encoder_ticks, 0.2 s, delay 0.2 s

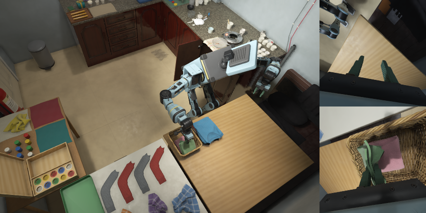R joints 133 79 -90 85 90 -83 -84, 540 -562 870, 26 1 -97, -96 -2 -26, 11. L joints 124 64 -68 128 101 -92 5, 432 241 910, 13 -22 -97, 87 50 0, 50. Torso joints 276. Base. Camera 1038 -1097 2361, -49 27 -83, 45 89 3
3565,2941,1029,3020,3072,1099,1088,11,3455,2776,1273,3500,3196,1000,2105,50,276,0,0,2048

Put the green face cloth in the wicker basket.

3543,3003,1029,3094,3070,1132,1101,6,3455,2776,1273,3499,3196,1000,2105,50,276,0,0,2048
